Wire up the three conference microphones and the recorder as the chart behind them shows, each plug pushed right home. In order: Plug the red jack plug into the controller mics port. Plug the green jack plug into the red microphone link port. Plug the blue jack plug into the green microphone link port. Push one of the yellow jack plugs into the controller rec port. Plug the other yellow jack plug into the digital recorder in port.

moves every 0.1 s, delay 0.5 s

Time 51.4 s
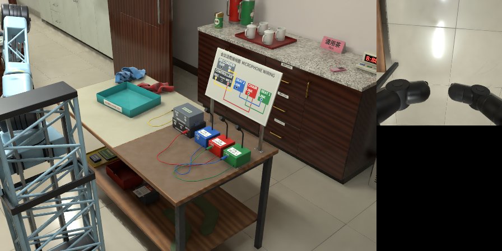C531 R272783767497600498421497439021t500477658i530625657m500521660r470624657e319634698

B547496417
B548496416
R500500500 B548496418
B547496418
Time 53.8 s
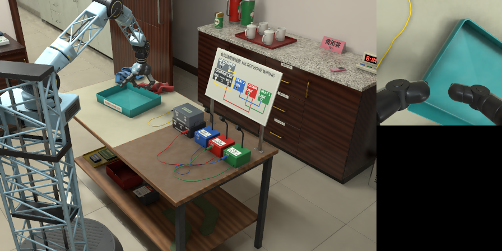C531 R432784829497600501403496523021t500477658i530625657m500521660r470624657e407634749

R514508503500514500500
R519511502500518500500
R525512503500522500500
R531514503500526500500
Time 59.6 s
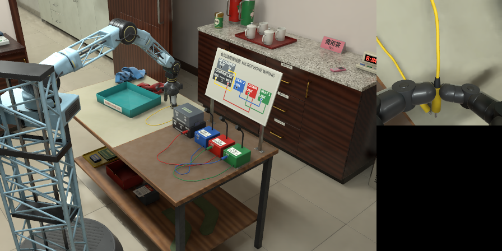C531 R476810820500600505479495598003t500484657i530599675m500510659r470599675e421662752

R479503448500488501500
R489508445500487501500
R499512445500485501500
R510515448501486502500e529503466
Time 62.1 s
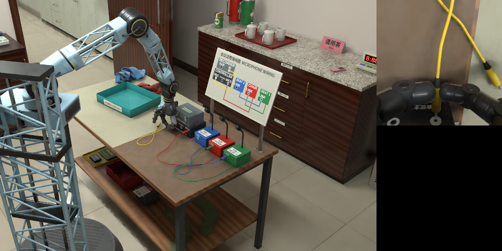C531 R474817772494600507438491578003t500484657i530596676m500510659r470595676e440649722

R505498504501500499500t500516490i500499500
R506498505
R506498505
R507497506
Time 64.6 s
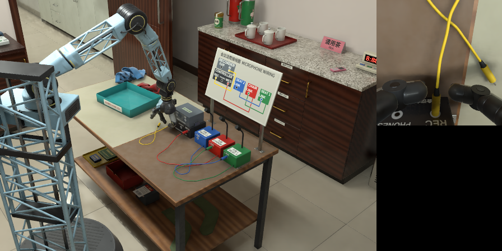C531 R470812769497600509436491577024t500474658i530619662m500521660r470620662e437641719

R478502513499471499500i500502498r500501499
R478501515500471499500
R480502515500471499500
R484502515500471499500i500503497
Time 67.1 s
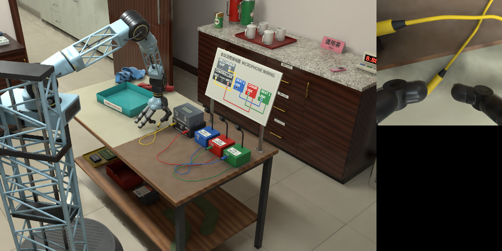C531 R458821786496600499408496460028t500473658i530622659m500525660r470625657e440655727

hold
Rt500499501
hold
Rt500504501i500502498m500497500
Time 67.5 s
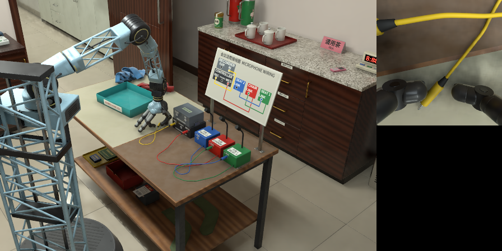C531 R458826786496600499408496460028t500474657i530622659m500525660r470625657e440658728

Rm500495500
Rt500504501
Rt500503500i500503497m500495500
Rm500495500
Rt500503500m500495500
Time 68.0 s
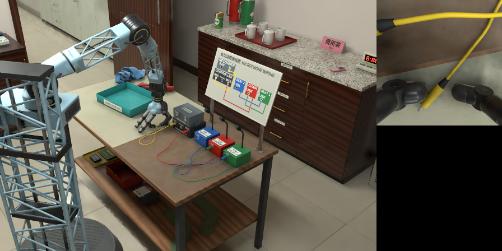C531 R458826786497600499408497460028t500474657i530622659m500525660r470625657e440658728

Rt500503501m500495500
Rt500503501m500495500
Rt500503501m500500501
Rt500504498i500502498m500491495r500497503
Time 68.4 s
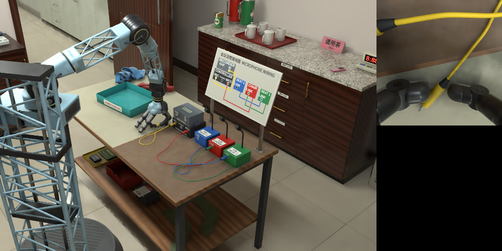C531 R458826786497600499408497460016t500478657i530621660m500518660r470625657e440658728

Rt500510494i500499501m500481488r500493506
Rt500515491i500495504m500474482r500493506
R500496500i500493505m500479486r500492506
R500489500t500516492i500492506m500477486r500492506
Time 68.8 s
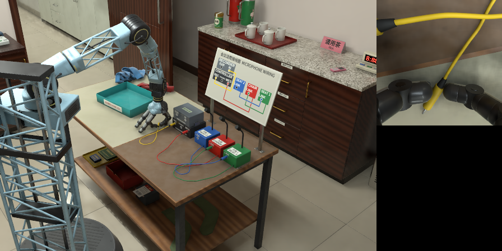C531 R458826786497600499408497460011t500480658i530621660m500515660r470625657e440658728

R498481498500501500500t500516492i500492506r500492506
R492476493499503501500i500492505m500476484r500492505
R487473484499506503500i500495503m500475483r500492505
R483474472498512506500i500497502r500492505
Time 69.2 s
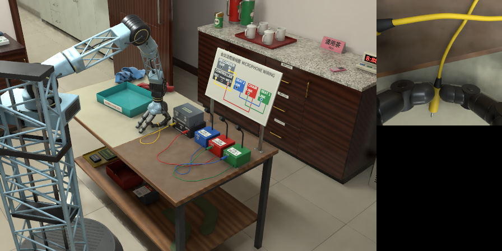C531 R457826785496600499408496460004t500483656i530617664m500510658r470617663e440658728

R490477463498518509500i500495503r500492504e509478468
R504481459497523512500
R519484461498526514500i500498501r500496502
R529488464499528515500i500498501r500495502
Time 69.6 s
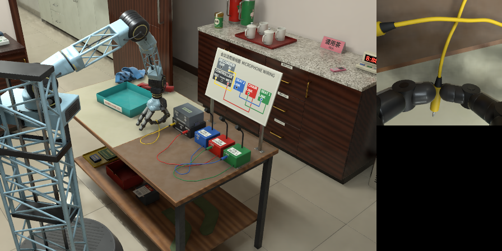C531 R455817783495600499407495464003t500484656i530606671m500510659r470607670e439650725

R533490467501528515500
R533492470502528515500
R532493473504528514500
R530494475505528514500
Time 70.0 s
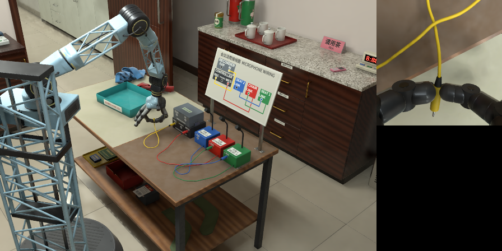C531 R456808766479598500402479497003t500484657i530603673m500510659r470599675e445644709

R527494476506528513500
R525493477507528512500
R521493480508527511500
R518494484509525510500
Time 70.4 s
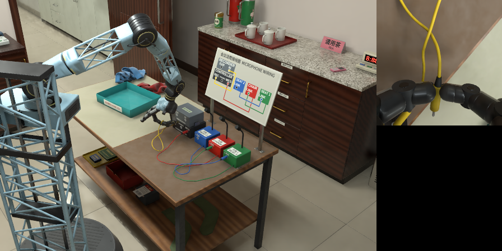C531 R467805757465593512412463528003t500484657i530601674m500510659r470595676e455649687

R516496491507520507500
R518498501505512504500
R518498509503505502500
R517500511
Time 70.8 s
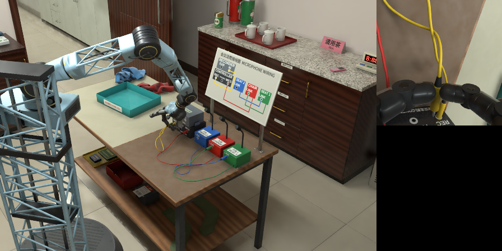C531 R477802748459584535435446554003t500484657i530601674m500510659r470595676e459655664

R511500508
R505500505
hold
hold
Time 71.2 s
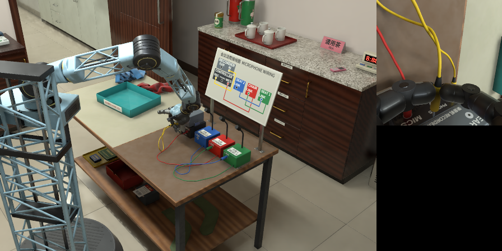C531 R484801748461579548451438561003t500484657i530601674m500510659r470595676e461661654

hold
hold
R501499504501497498500
R503499508503494496500
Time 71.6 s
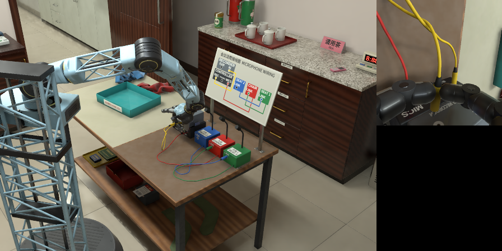C531 R487801750461578548451438561003t500484657i530601674m500510659r470595676e462663656

R504499509503494496500
R505500506
R506499505500500500500
R505500504
R504500503500500499500
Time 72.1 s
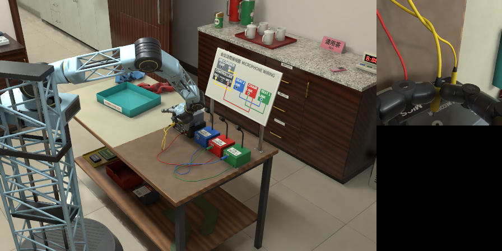C531 R487800752461578548447438558003t500484657i530601674m500510659r470595676e462663657

R504500503501500498500
R504499503502500498500
R503499503502500498500
R504499504
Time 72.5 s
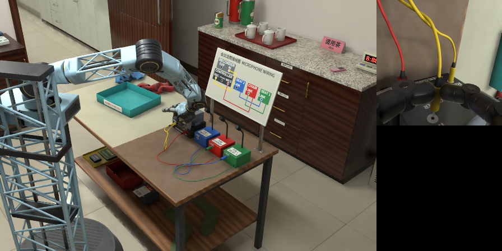C531 R489800754461578548445438556003t500484657i530601674m500510659r470595676e462665658

R505499505
R506499505t500516490i500499500m500476484
R506498505
R507498506i500498501
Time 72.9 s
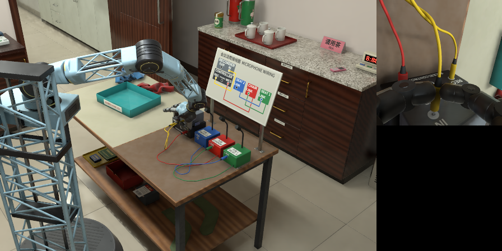C531 R491800755463578550443438555003t500484657i530601674m500510659r470595676e462665658

R507499508i500497501
R506499506
R505499505i500497501m500475482
Ri500497501
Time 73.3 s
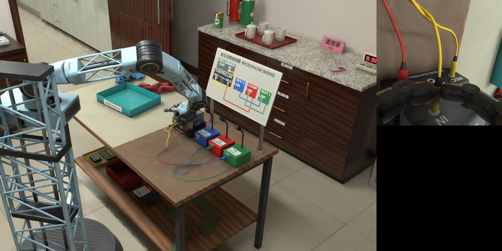C531 R492800756463578550443438555003t500484657i530600674m500510659r470595676e462666658

hold
hold
R504499504t500508495i500501500m500486492
R502499503t500501500m500499500
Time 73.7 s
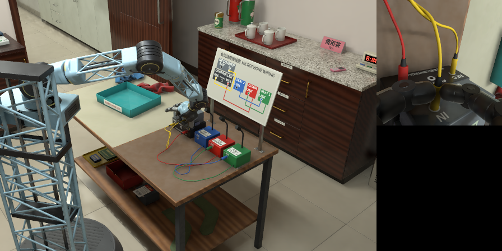C531 R493800756463578550443438555003t500484657i530596676m500510659r470595676e463667659

R502500502500500500500t500499500m500500501
R501500501m500501500
R499501500t500499499
R498501499t500499500m500501500
R495499496t500495500i500502499m500505500r500502499
R491497490t500490501i500515492m500512500r500515492
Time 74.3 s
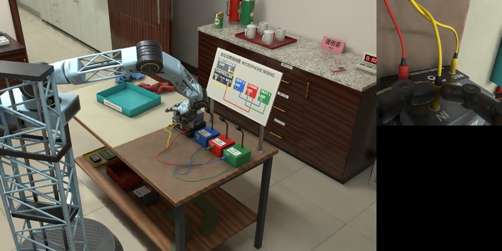C531 R493800756463578550443439555005t500483657i530596676m500511660r470595676e463666659

R489490482499500501500t500488501i500520488m500514500r500517491
R489483476t500488502i500520487m500513500r500516490
R488475473496500500500t500489501i500513490m500511500r500515489
R486472473493501498500t500491502i500509493m500509501r500513490
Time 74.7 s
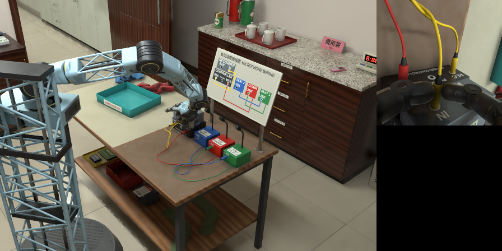C531 R492800756463578550443438555009t500481657i530596676m500513660r470595676e463666659

R486469480489501494500t500495500i500504496m500506500e479445508
R486471487486502491500t500498500m500503500r500505496e476443517
R487471492484502489500t500500499i500505496e473443525
R487472493484502489500i500503497e469443535
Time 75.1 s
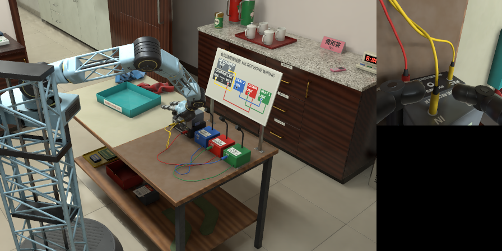C531 R488794747463579548444439556038t500468658i530620661m500529660r470615665e460657652

R487472493484501489500i500505496
R486472494484501489500i500502498
R487474495485502490500
R489477495486502491500
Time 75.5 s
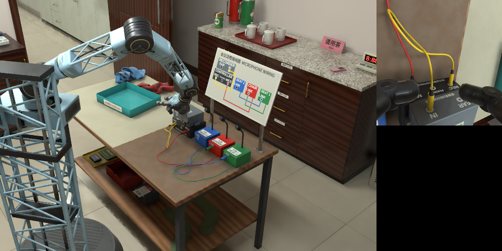C531 R483783740474590535440456567048t500463658i530621661m500535660r470624657e451635657

R493483495489501493500
R495488497492501495500
R497494498
R499497500
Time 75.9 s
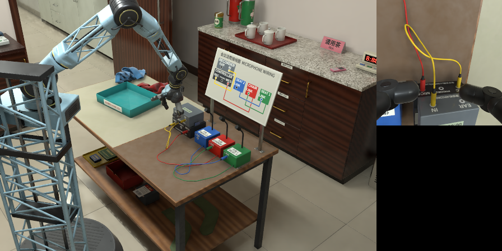C531 R477772737490598514437482576048t500463658i530624657m500535660r470625657e436615673

hold
hold
hold
hold
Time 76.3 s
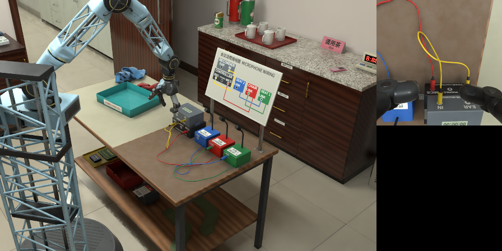C531 R476767735496600506438493578048t500463658i530624657m500535660r470625657e427607683

hold
hold
hold
hold
